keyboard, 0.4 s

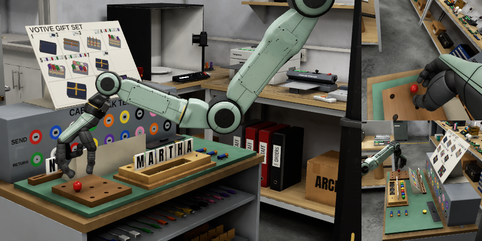R -285 529 1576, 17 98 -11, -98 16 -8, 33, tips 20 30 149, 30 82 150, 9 82 150, -13 49 80. Base. Camera 627, 0 24 97, 100 -1 0

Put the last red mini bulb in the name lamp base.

> a6 f28 s9 x1
